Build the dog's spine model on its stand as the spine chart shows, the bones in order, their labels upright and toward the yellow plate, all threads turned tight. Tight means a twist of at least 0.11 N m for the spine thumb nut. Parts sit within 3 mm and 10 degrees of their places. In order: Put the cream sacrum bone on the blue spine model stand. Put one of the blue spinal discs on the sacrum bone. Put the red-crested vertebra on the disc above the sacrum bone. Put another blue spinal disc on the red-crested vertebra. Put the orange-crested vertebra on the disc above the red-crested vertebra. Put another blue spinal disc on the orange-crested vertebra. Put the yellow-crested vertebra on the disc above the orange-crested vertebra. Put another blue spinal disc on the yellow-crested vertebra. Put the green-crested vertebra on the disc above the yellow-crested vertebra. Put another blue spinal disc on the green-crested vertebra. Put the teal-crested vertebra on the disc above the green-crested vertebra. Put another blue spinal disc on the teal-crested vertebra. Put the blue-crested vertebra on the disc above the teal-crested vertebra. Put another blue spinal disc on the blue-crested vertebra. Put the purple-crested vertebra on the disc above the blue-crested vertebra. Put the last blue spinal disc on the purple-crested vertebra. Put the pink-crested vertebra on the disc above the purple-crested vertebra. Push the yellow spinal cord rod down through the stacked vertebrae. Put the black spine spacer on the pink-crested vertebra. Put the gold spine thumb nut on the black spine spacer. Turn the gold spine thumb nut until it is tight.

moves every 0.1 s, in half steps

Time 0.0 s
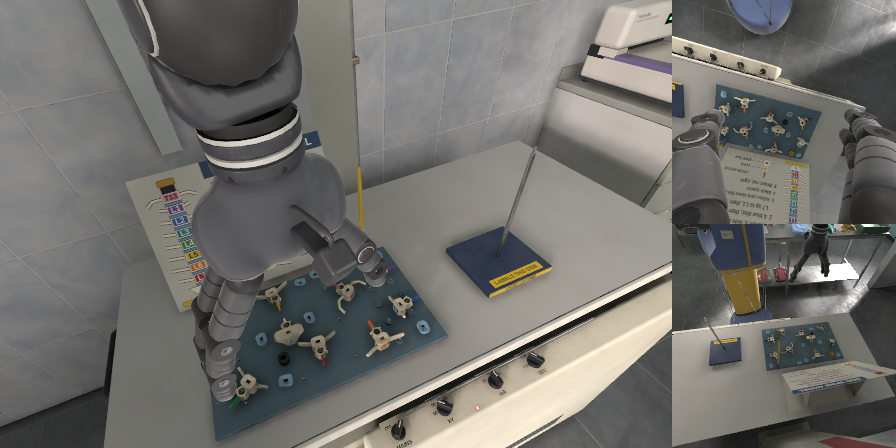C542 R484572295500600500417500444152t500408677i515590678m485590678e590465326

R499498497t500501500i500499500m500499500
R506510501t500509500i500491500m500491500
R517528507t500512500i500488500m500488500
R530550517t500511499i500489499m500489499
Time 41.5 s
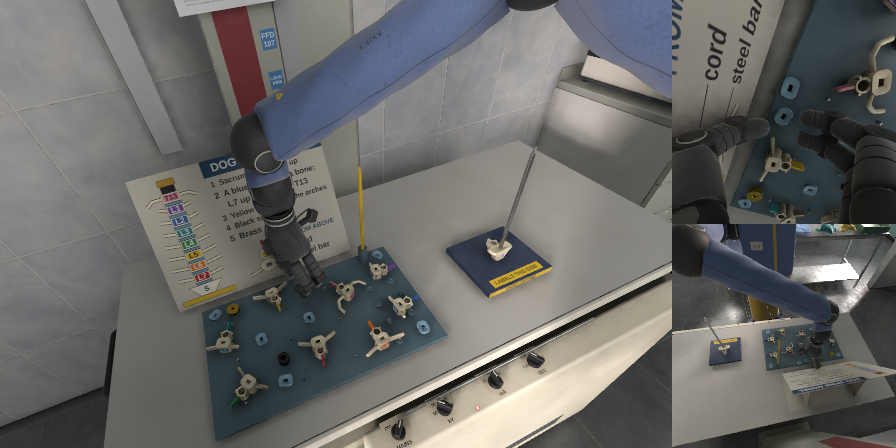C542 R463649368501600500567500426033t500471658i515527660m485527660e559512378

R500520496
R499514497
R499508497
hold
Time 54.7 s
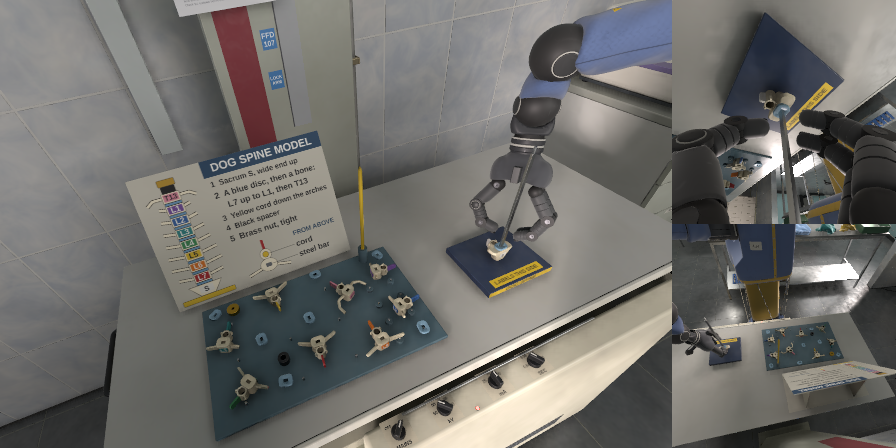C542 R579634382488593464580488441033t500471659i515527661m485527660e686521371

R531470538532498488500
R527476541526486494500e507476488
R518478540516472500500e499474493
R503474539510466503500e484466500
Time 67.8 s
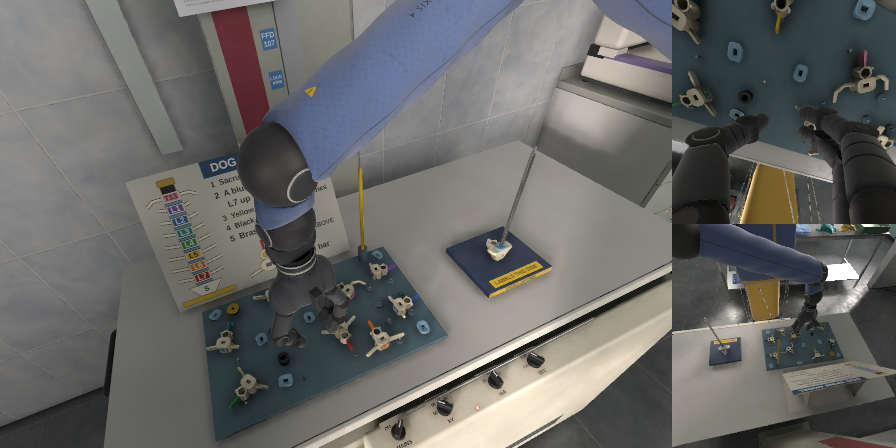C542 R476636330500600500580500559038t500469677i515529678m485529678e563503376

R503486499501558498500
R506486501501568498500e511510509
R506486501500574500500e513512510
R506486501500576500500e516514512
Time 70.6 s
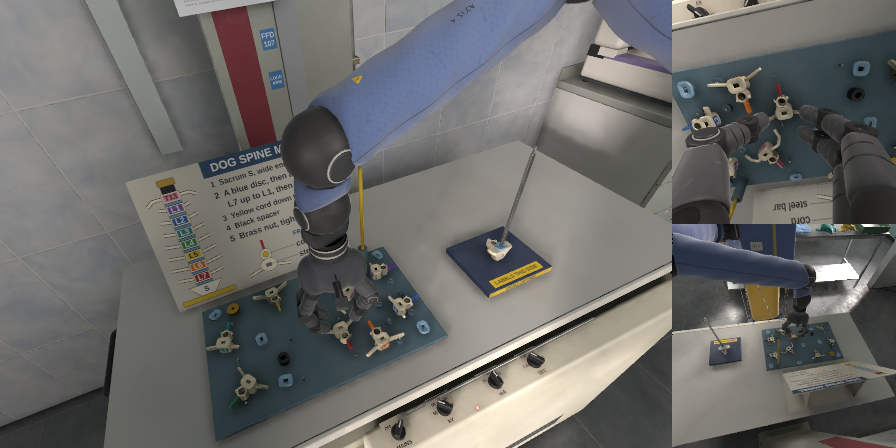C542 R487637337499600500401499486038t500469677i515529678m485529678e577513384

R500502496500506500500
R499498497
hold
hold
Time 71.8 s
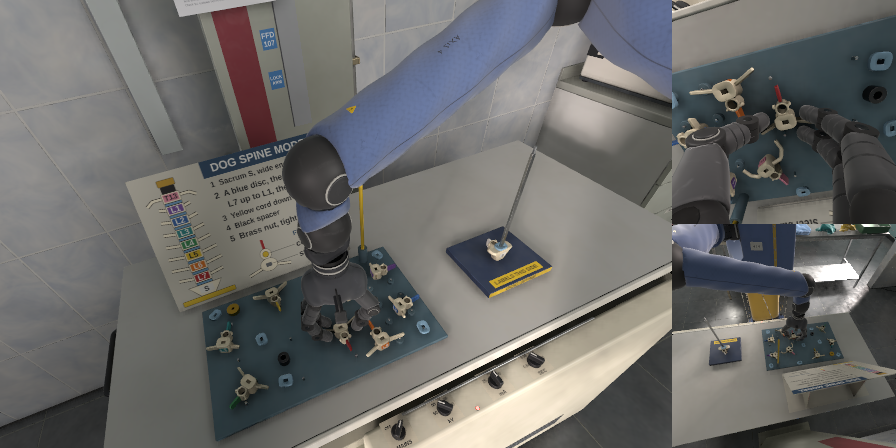C542 R488646337501600500401501490038t500469677i515529678m485529678e575519385

hold
hold
hold
R499498497500506500500t500508500i500491500m500492500e503500502
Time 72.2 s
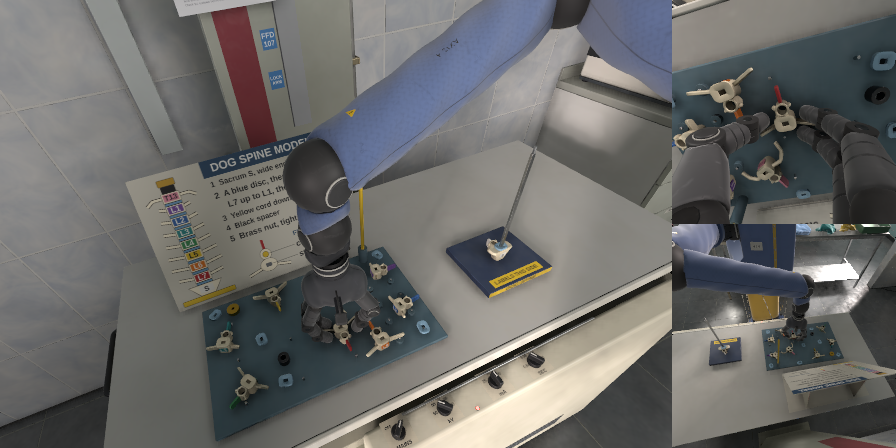C542 R488647337501600500401501490038t500469677i515529678m485529678e575520385

R499498497500510500500t500512500i500488500m500488500e503500502
Rt500509500i500492500m500492500
Rt500504499i500497499m500497499
Rt500505498i500496498m500497499
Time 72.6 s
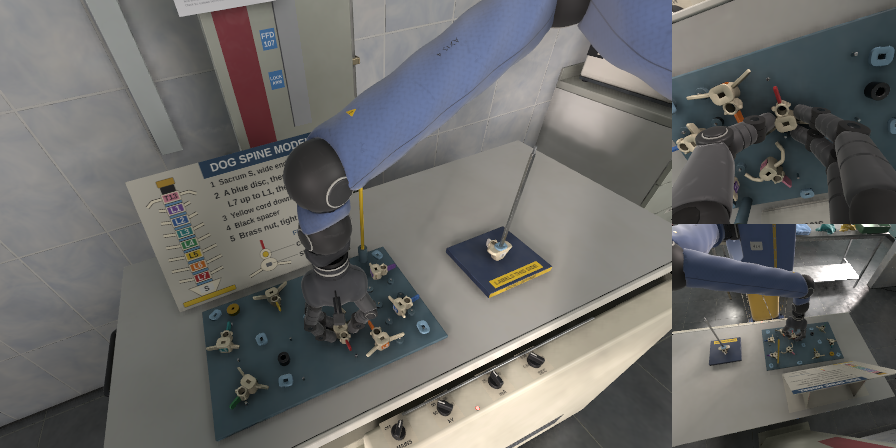C542 R488647337500600500400500494021t500478677i515522679m485520678e575520385

Ri500494498m500497499
Rt500506498i500493498m500496499
R499496497t500506498i500492498
R499494497t500507498m500497499
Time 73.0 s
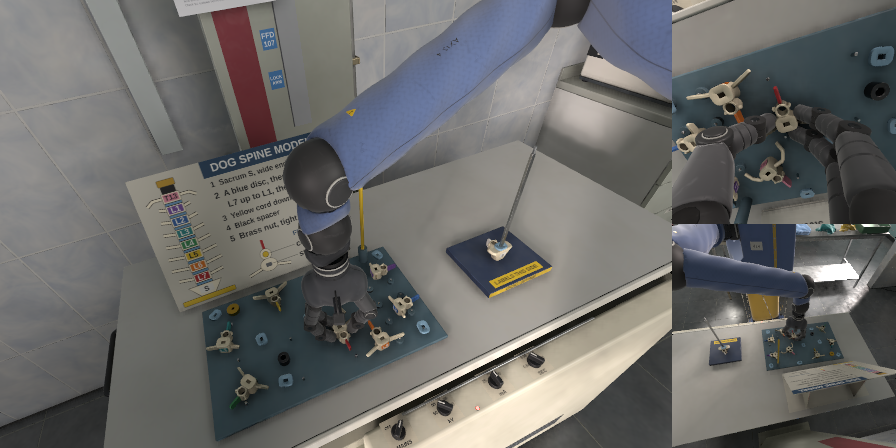C542 R488647337501600500400501494018t500479676i515521678m485517677e575520385

R499488497
R499482497
R499474497t500505499m500499500
R498468499t500504499i500493498
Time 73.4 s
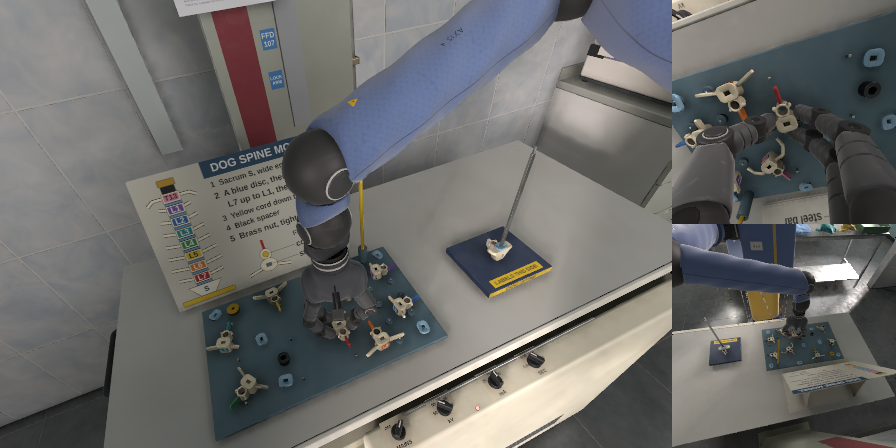C542 R488643337500600500400500494018t500479677i515522678m485517677e575518385

R498466499
R499468497
R499474497
R499484497
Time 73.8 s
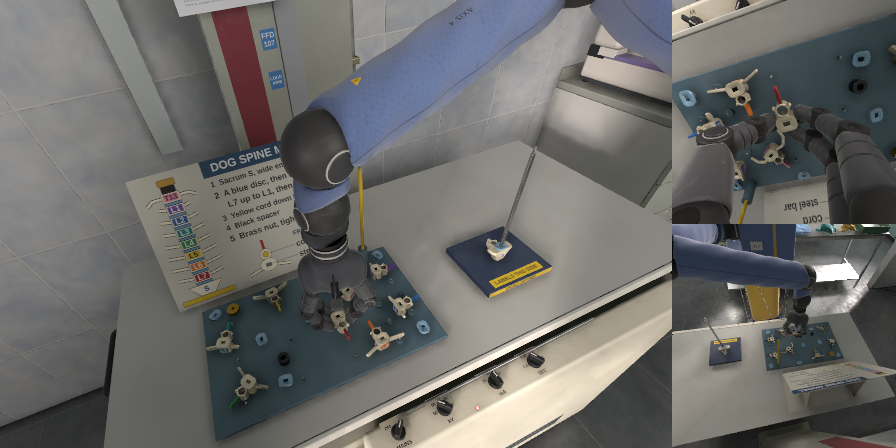C542 R488637338500600500400500494018t500479677i515522678m485517677e577514384

hold
hold
R503478499500488500500e511480497
R510454503500474500500
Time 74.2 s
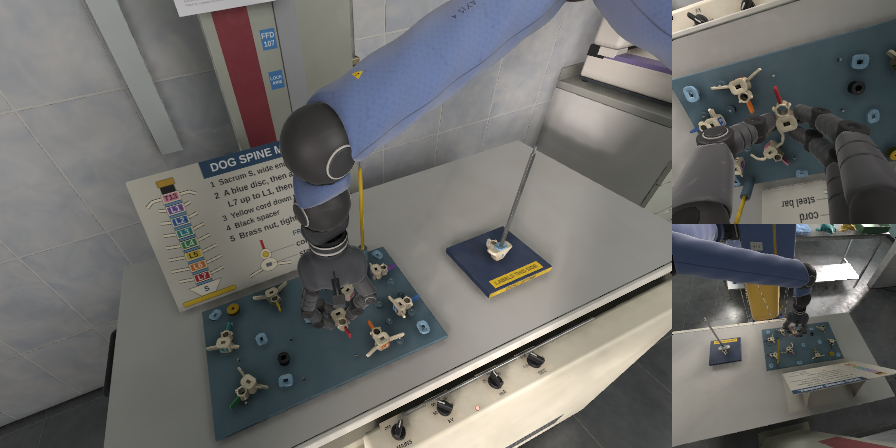C542 R488634338500600500401500488018t500479677i515522678m485517677e578512384

R524432511500458500500
R537426519500444500500t500506498i500492498m500498499
R550422529500434500500e578440496
R559424534498430499500t500507497i500491497m500497499e586438491
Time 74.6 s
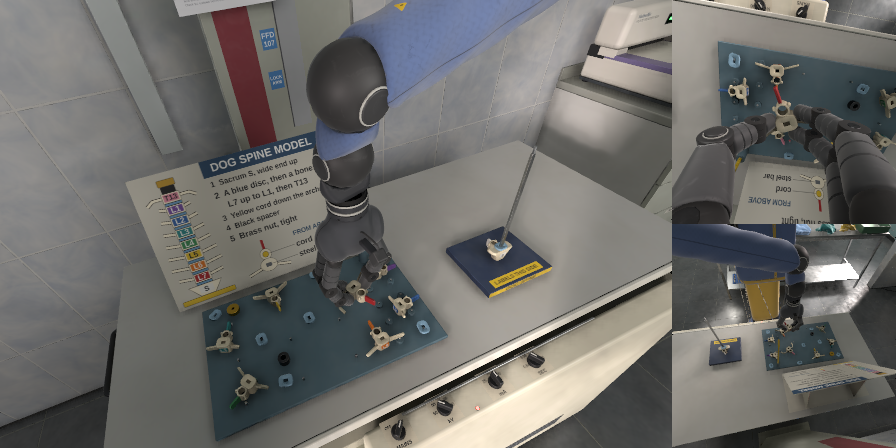C542 R496621342500600501411500454018t500479677i515521679m485517677e590500383

R563428536498428499500t500508497
R564432534499426497500
R565432535501426498500i500490497
R568434534501428498500e595458483
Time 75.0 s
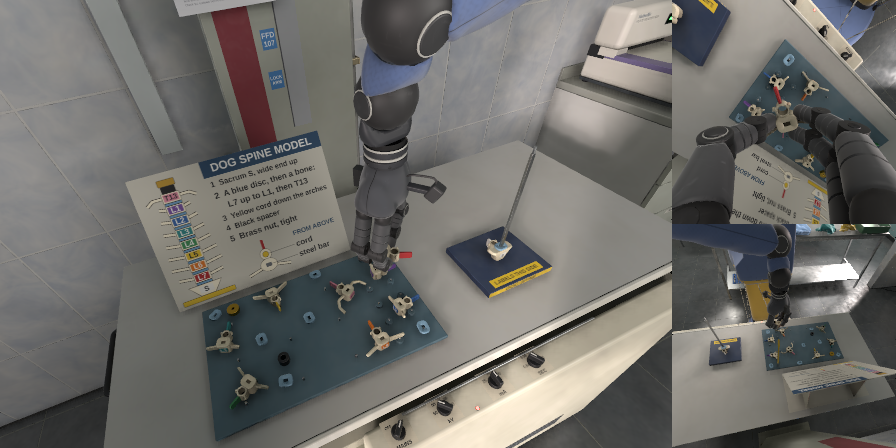C542 R511605351499600501454500411017t500479676i515521679m485517677e609489380

R571436536498428499500e597460479
R572436534499428497500
R571436533499428497500
R572438532501428498500
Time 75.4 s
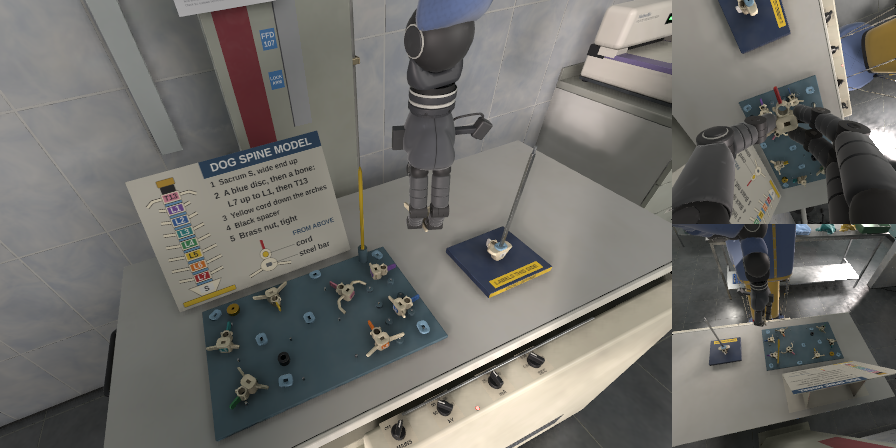C542 R527592359499600500505500400017t500479676i515521679m485517677e630481375

R573438533501428498500e591476469
R574438531501428498500e589476465
R574438531499428497500e589480465
R574440531499430497500e584486465
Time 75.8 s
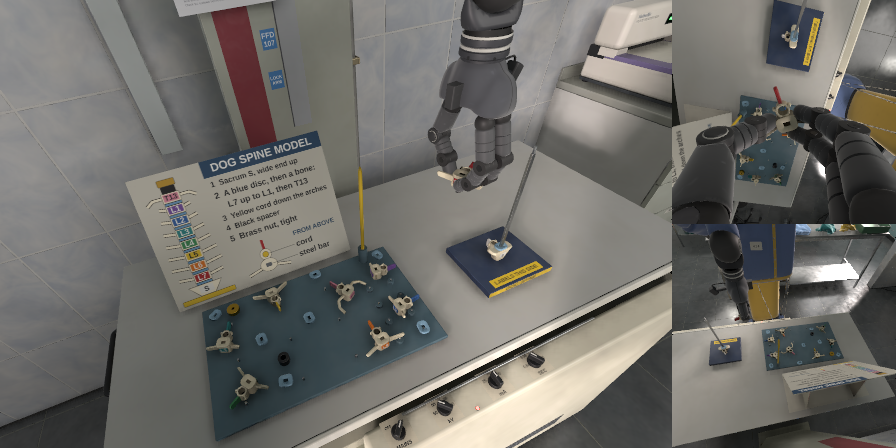C542 R544579366499600500555500417017t500479676i515521679m485517677e650476368

R576444532501430498500e583492464
R579448531501428498500e580496465
R582454530501428498500e577500466
R580460529499430497500e572502467
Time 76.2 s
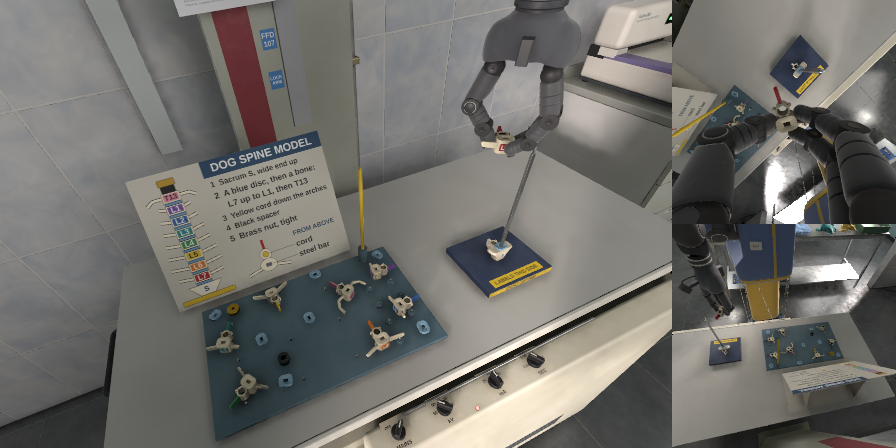C542 R561569373499600500590501456017t500479676i515521679m485517677e668475359

R579474531499434497500e565486454
R571486529501440498500e553464440
R553500524501452498500e539474456
R537510516501464498500e528500484
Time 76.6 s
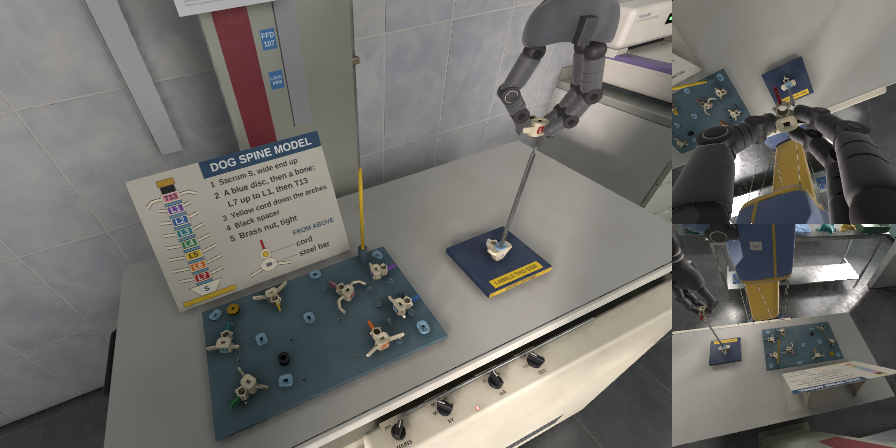C542 R575567379499600499600501495017t500479676i515521679m485517677e679470349

R520518509501478498500e519514499
R510518503501490498500
R503510499t500506498i500491497m500498500
Rt500504499i500492497m500499500
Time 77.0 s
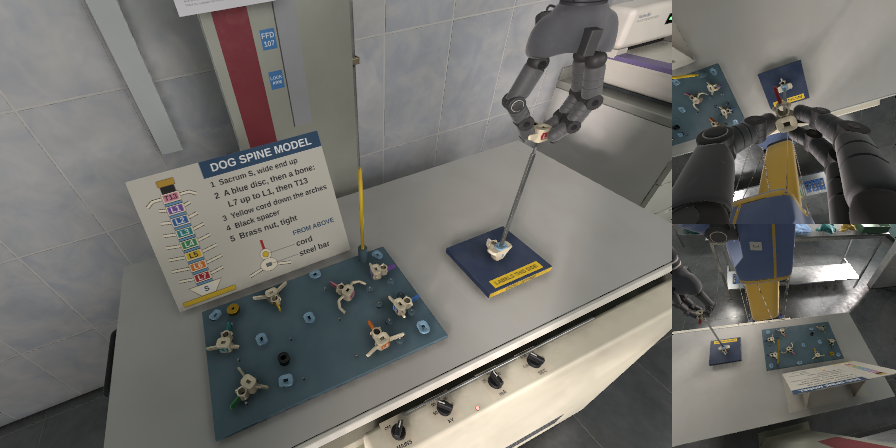C542 R577571381500600499600500503017t500479676i515521679m485517677e681472349

R499496495502500501500
hold
hold
hold
hold
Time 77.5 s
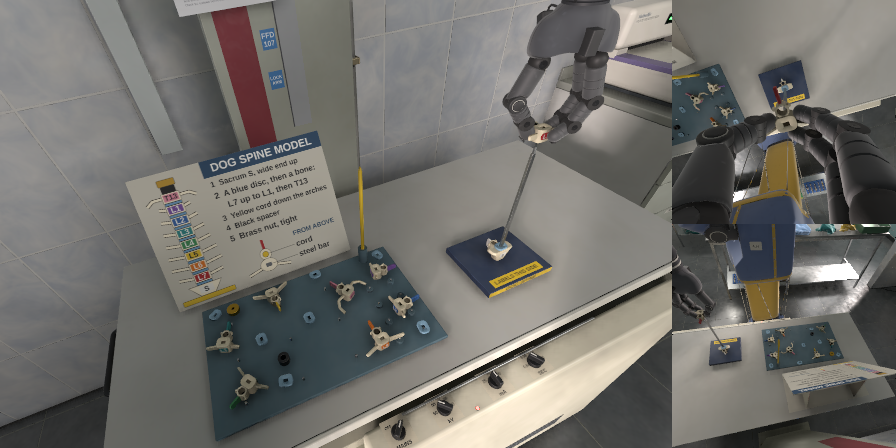C542 R577571380500600500600501503017t500479677i515521678m485517677e682472349

hold
R498496496
hold
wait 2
R499504497501498498500
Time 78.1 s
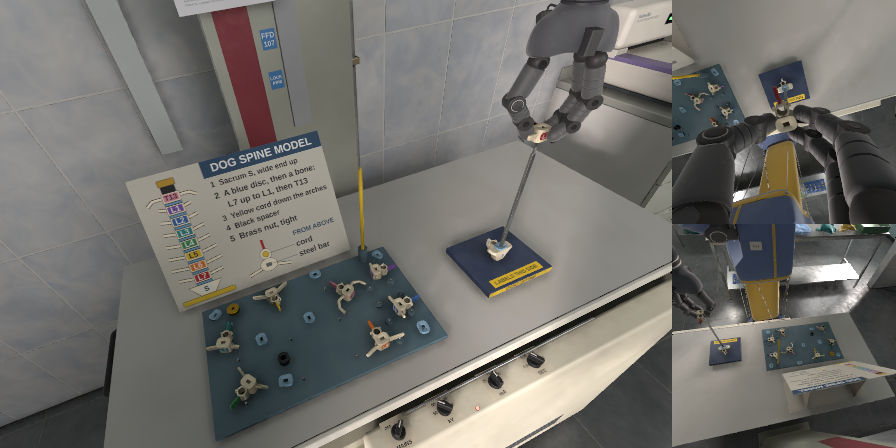C542 R577571380500600500600500503017t500479677i515521678m485517677e681472349

R500512496501496498500
R500516496
R499516497
R499514497
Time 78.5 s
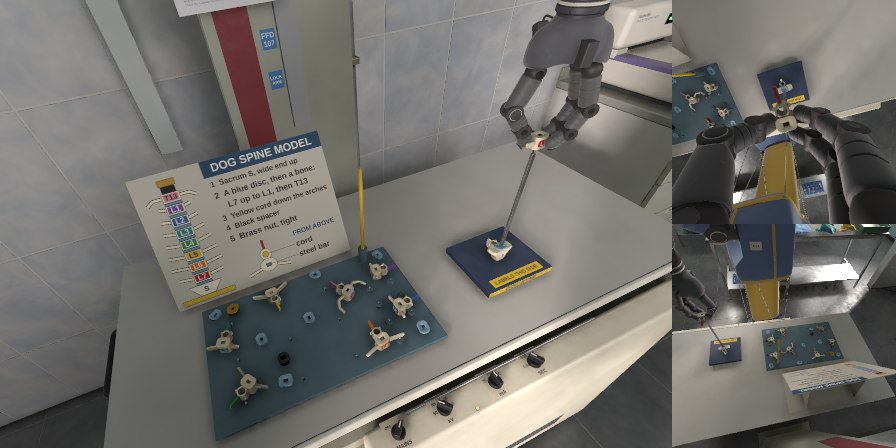C542 R577575380500600500600500504017t500479677i515521678m485517677e681474350

R499510497
R499504497
hold
hold
hold
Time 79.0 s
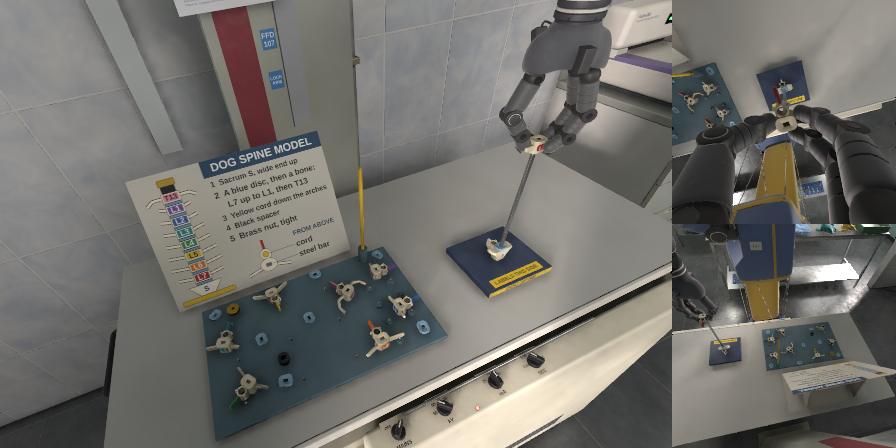C542 R577576380500600500600500504017t500479677i515521678m485517677e681475351

R498512496497500501500i500494498m500500499
R498528496496500500500m500501500
R500540500485500498500t500504499e493522521
R499546502475500500500t500503499i500495499e484526528
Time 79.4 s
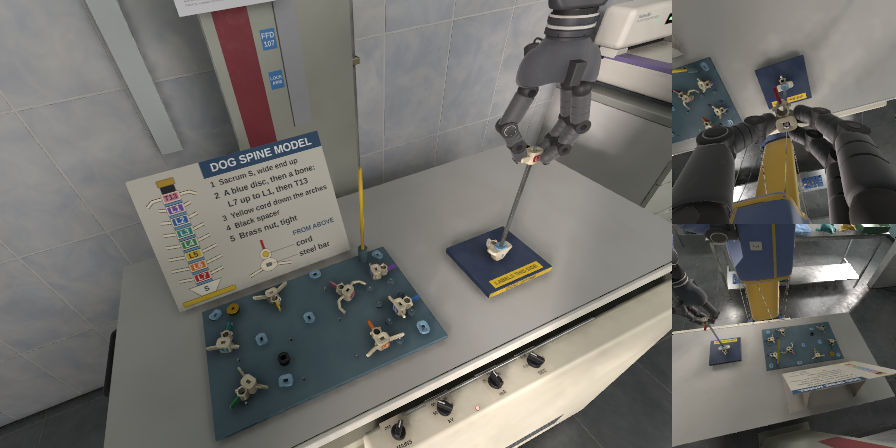C542 R577583381501600492600500504018t500479677i515521678m485518677e680477354

R499554502466500499500e478534538
R499558502464500498500e471538543
R499560502463500500500e465540545
R497562501466500499500
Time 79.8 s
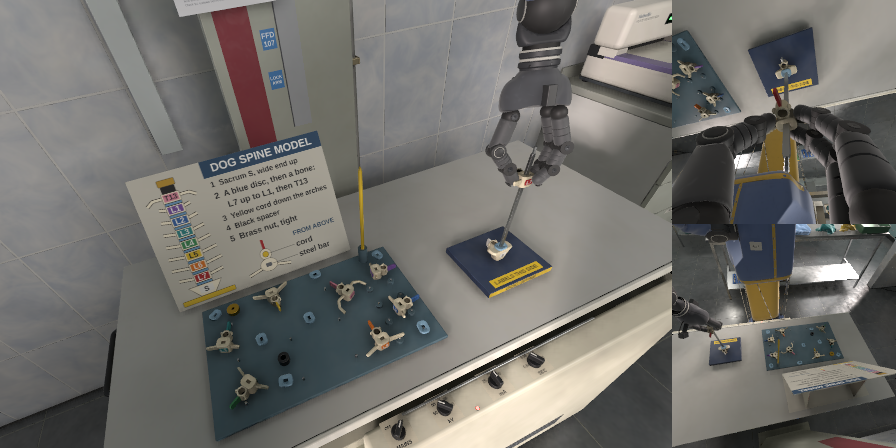C542 R577594381502595470600500505019t500478677i515521679m485518678e673484362

R499572497478500499500
R498584496490500501500
R500590496497500501500i500494498m500498500e493550528
R501592494t500504499e491548527
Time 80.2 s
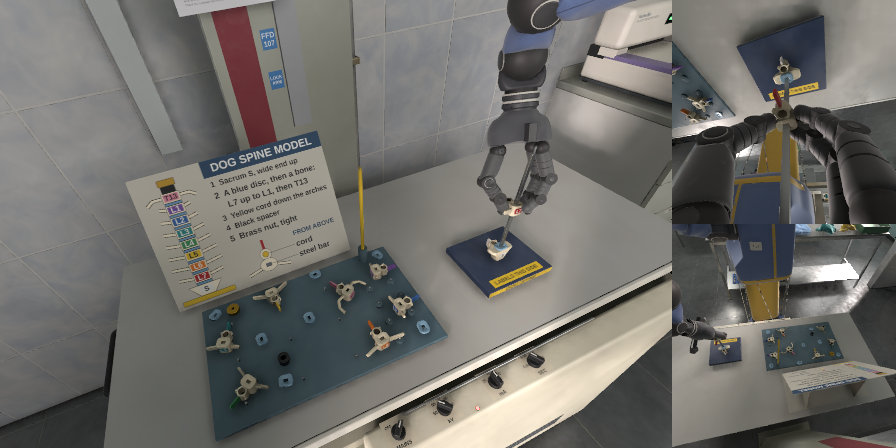C542 R577614381502591459600500505019t500478677i515521678m485518678e669493370

R499592495e491550527
R498586496e495550525
R499570497e504554521
R500548496e513558517
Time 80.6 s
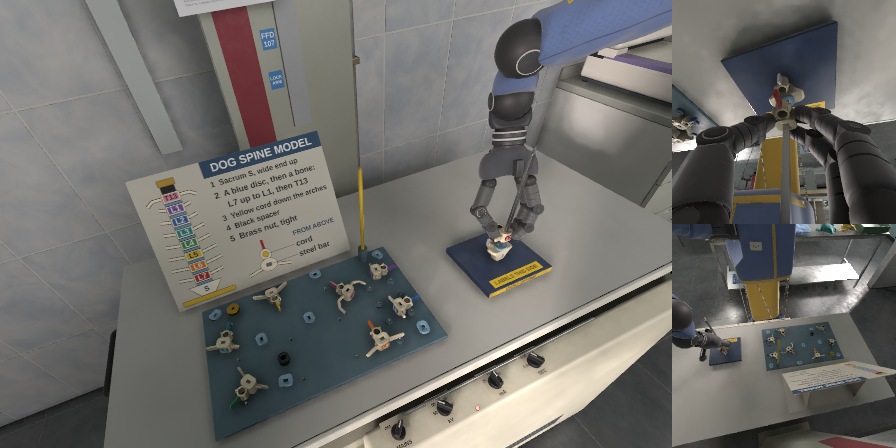C542 R577631381502591458600500505019t500478677i515521678m485518678e667503375

R500530496
R500518496
R499508495
hold
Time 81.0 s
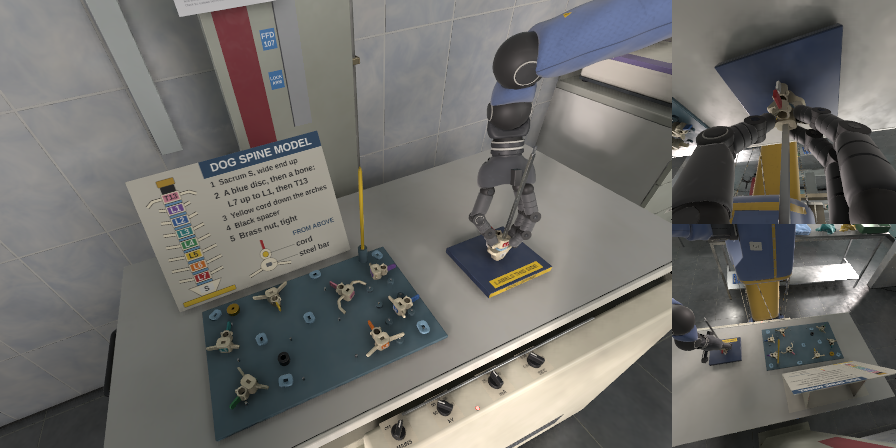C542 R577635381502591459600500505019t500478677i515521678m485518678e668508377

hold
Rt500502499i500497499m500499499
Rt500499500i500499500m500499500
Rt500498500i500501500m500502500
Rt500497500i500503500m500503500
Rt500496500i500504500m500505500
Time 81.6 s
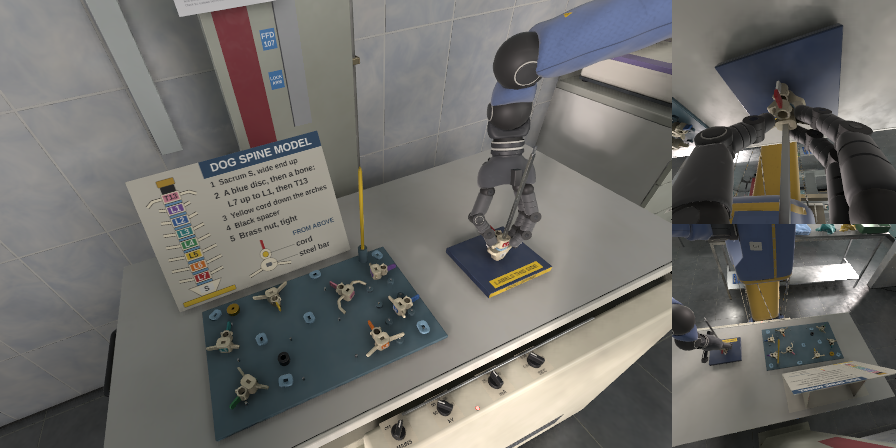C542 R577635381502591459600500505022t500476677i515523678m485519678e668508377

Rt500494500i500507500m500508500
Ri500507500
Rt500496499i500506500
hold
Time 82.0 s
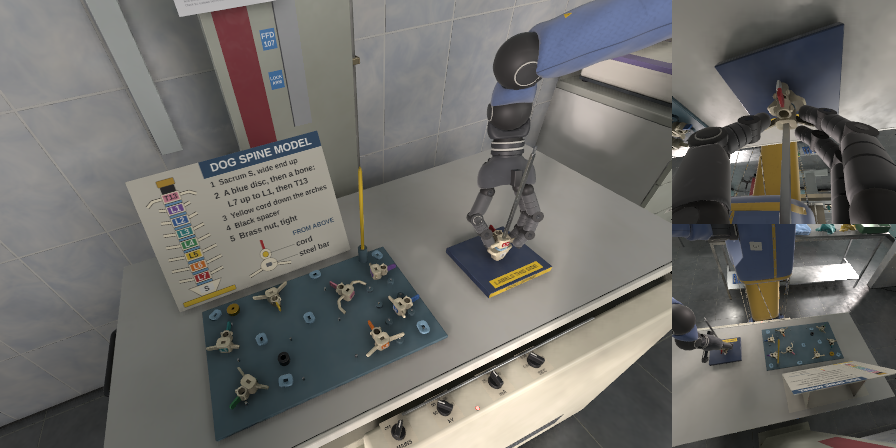C542 R577635381502591459600500505035t500470677i515529678m485527678e668509377

Ri500503501
Rt500501500i500501500m500499500
Rt500503500i500498500m500498500
hold
R499496497
R499490497t500502500i500498500
R499480497t500502500i500498500
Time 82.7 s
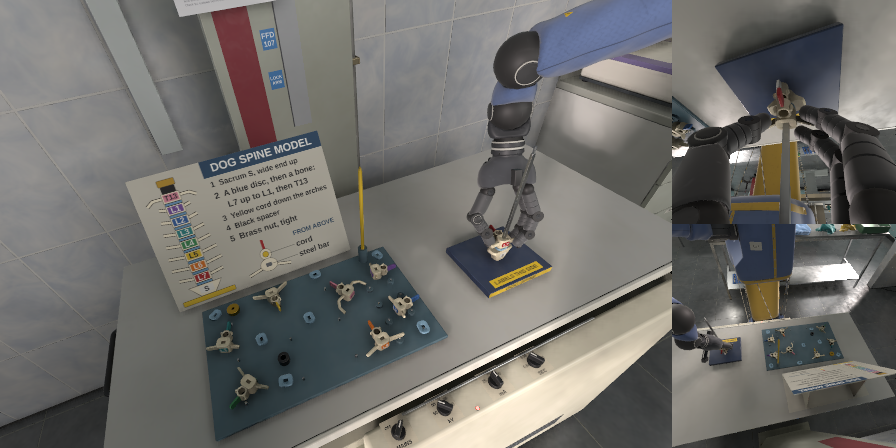C542 R577635381502591459600500505032t500472676i515529678m485525678e668508376

R498468503504500500500t500502500i500498500
R498460515513500501500t500502500i500498500
R497460530522500501500t500498500i500499500m500502500
R497466546534500501500
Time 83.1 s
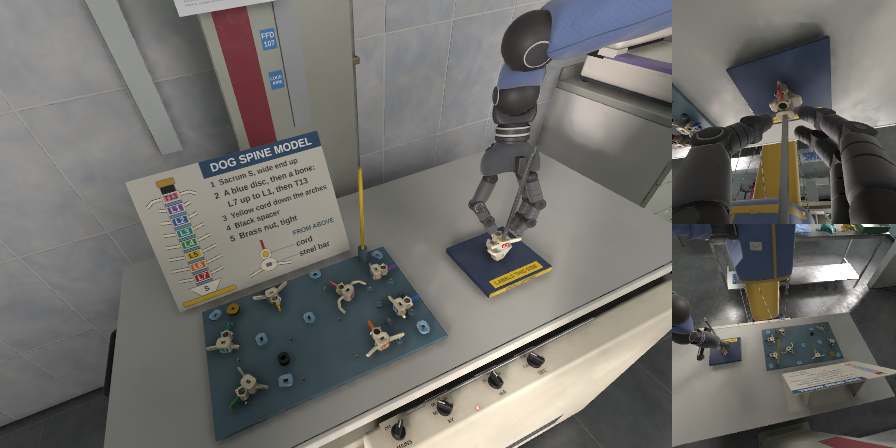C542 R577628385501595467600500505030t500474676i515527678m485525678e671504374

R497476542530500501500
R497486521516500500500
hold
hold
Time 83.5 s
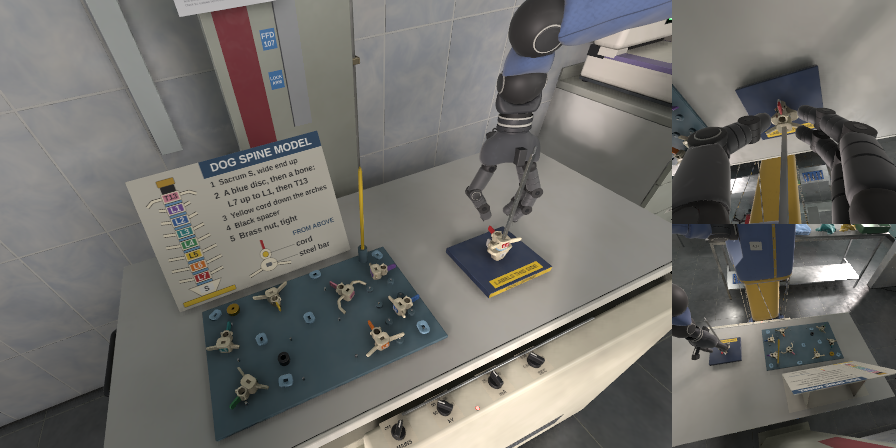C542 R577625391501598480600500505033t500471676i515527678m485527678e672502372

hold
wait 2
R499498497
R501498498
hold
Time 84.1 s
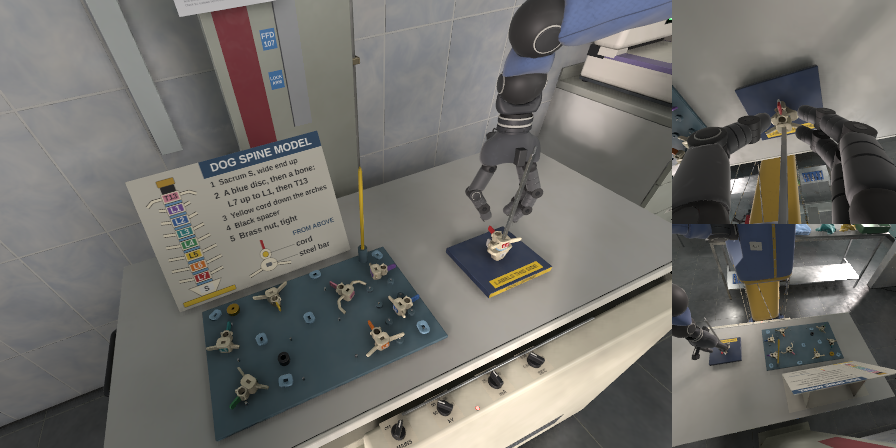C542 R577625391501598480600500505033t500471676i515527678m485527678e672502372

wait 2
Rt500497501i500503501m500503501
Rt500483505i500515503m500515503
Rt500464506i500537505m500541505
Rt500448501i500546504m500542504
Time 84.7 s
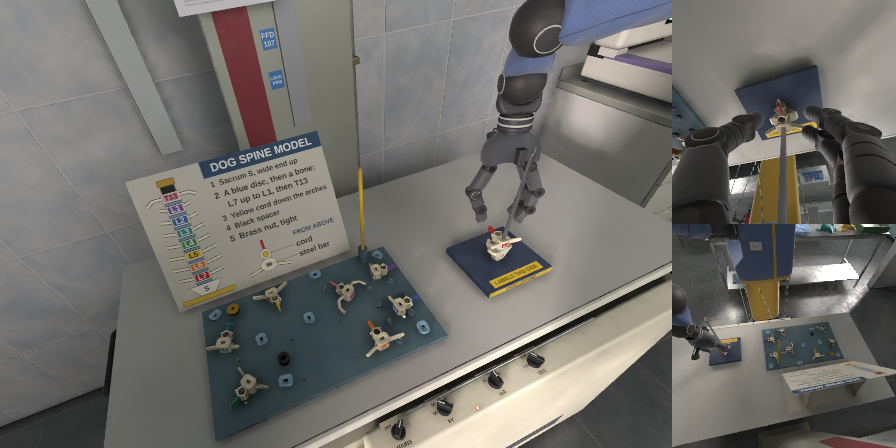C542 R577625391501598480600500505067t500454681i515543682m485544682e672502372

Rt500454495i500542498m500540497
Rt500473494i500530494m500524495
Rt500489496m500518495
hold
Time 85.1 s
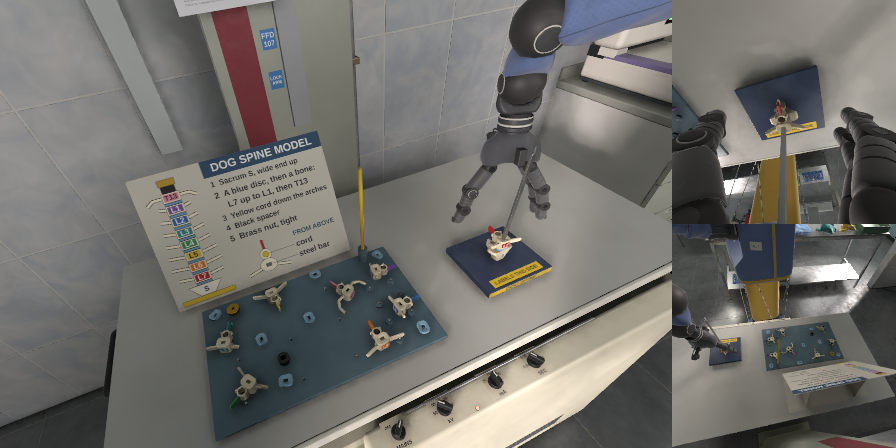C542 R577625391501598480600500505152t500410677i515588679m485585680e672502372

hold
hold
R490496506503494502500t500508500i500492500m500492500
R479494513505488503500t500513500i500488500m500489500e478492506
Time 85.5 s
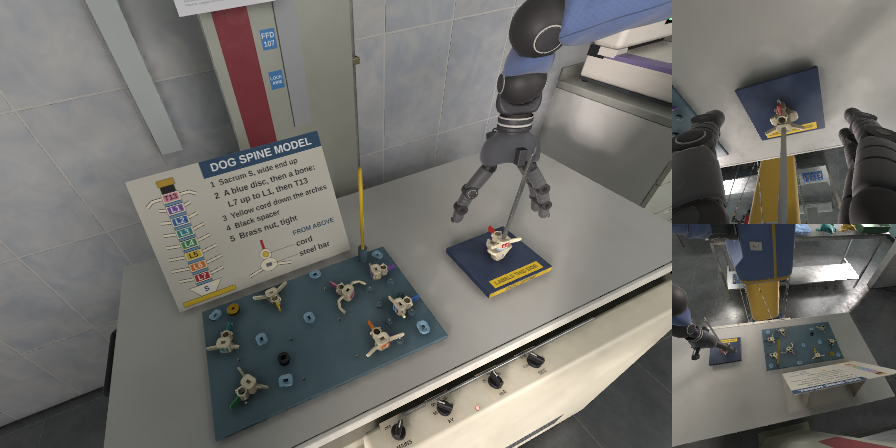C542 R576625392501598481600500506152t500411677i515588678m485588679e672502372

R471496511503486502500t500512500i500489500m500489500
R465496505503486502500t500509499i500490499m500490499
R464496498503486502500t500506500i500489500m500490500
R467496493503488502500t500505500i500489500m500490500
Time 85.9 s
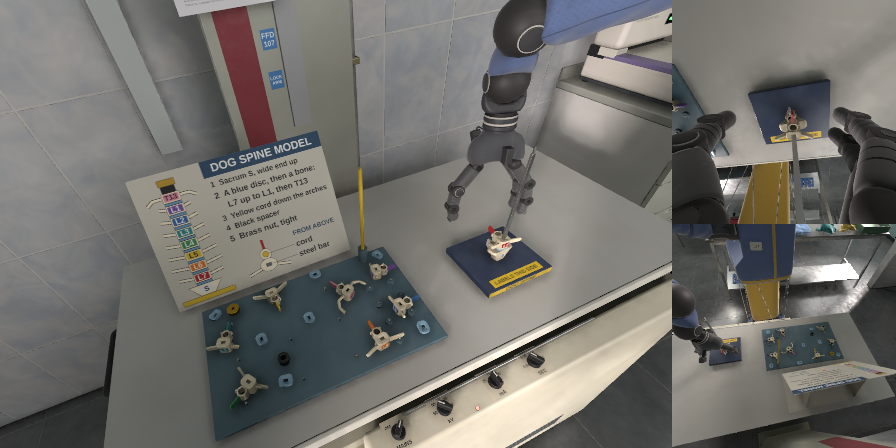C542 R569625394501599484599501517124t500425677i515572678m485572678e665499374

R467498488503488502500t500506500i500488500m500489500
R468498484502490504500t500507500i500489500m500489500
R467498481502490504500t500508500i500489500m500489500
R469498478503490502500t500508500i500488500m500489500e478494506
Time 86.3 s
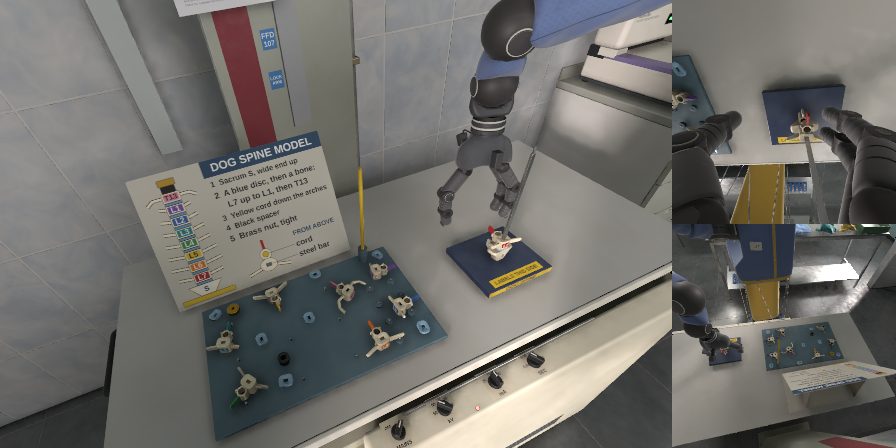C542 R563625392501599486597503525103t500433677i515558678m485559678e660499376

R472498477503490502500t500508500i500488500m500489500e478496506
R472498477503490502500t500508500i500488495m500489497e490514510
R474500473503490502500t500509500i500488489m500488492e494532515
R476500473503490502500t500509500i500487483m500488486e493524512
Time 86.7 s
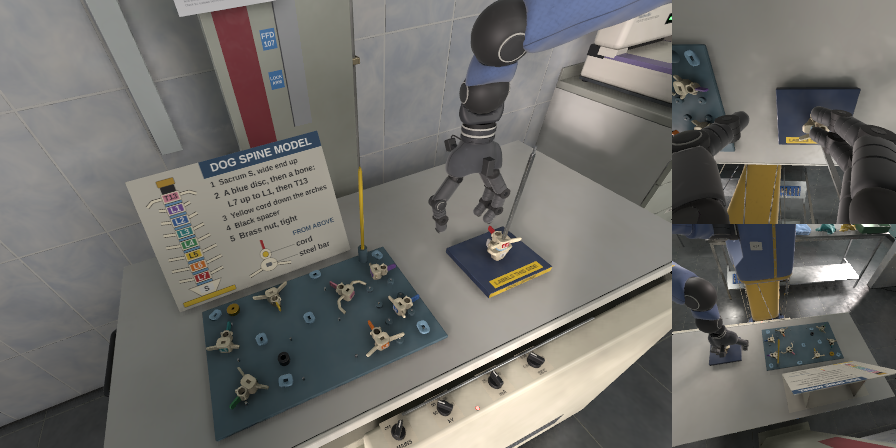C542 R557625387501599488595503532077t500443677i515542673m485544675e656500378

R476500473502490501500t500509499i500489487m500488485
R475498472502490501500t500511492i500490493m500490490
R476500470502492501500t500512487i500497498m500492495
R478500469502492501500t500512484i500496500m500498499
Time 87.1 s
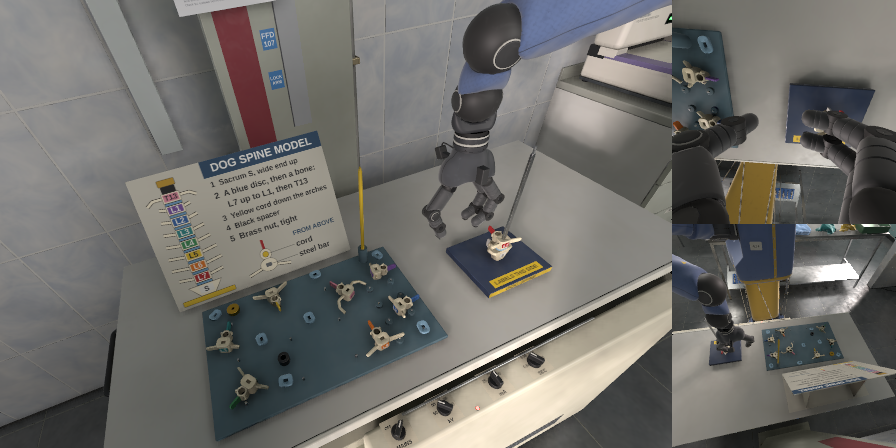C542 R552626382501599490592503539050t500458670i515530660m485531660e652500379

R481500469502492501500t500511489i500498500m500497500
R481500469502490504500t500509495m500498500
R481500469502490504500t500503502i500498499m500498499
R481500469502492501500t500501503i500494498m500494498
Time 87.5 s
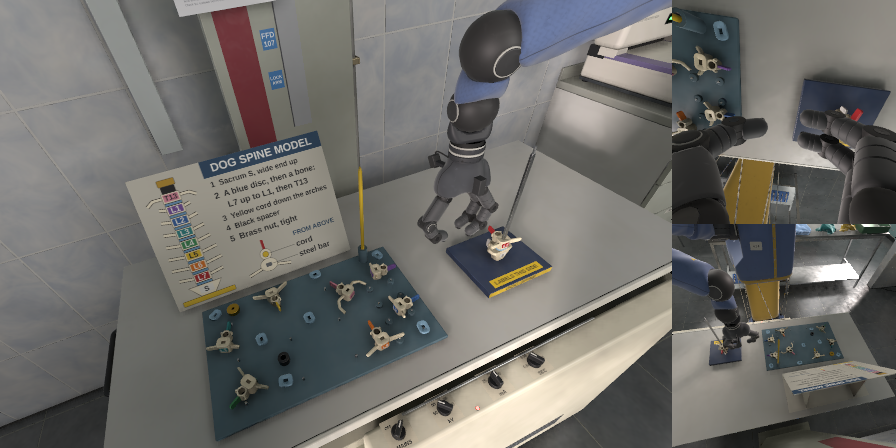C542 R548626376500600492589504545036t500469660i515528660m485528660e649500380

R482500467502492501500t500498499i500500499m500499500e478494502
R482500467502492501500t500502498i500502501m500501501e483494502
R484500468502492501500i500503501
R485502466502492501500
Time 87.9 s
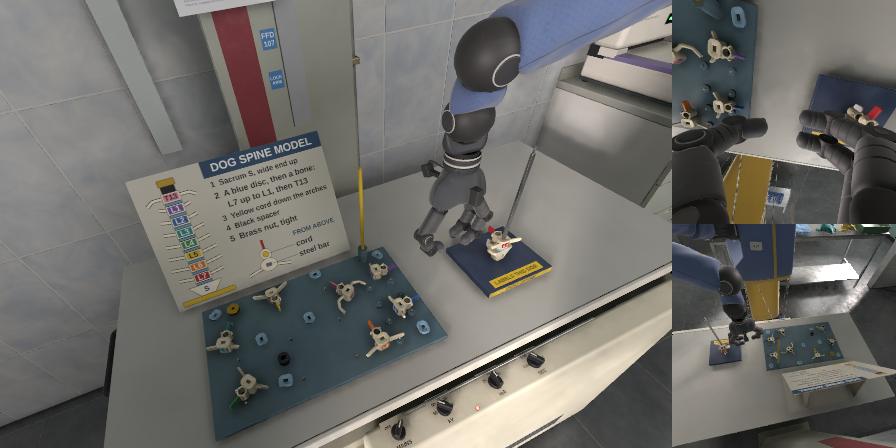C542 R544627369500600493586503550035t500470659i515527660m485527660e644499381

R485502466502492501500t500501499
R485502466502492501500
R485502466502494501500
R487504467502494501500
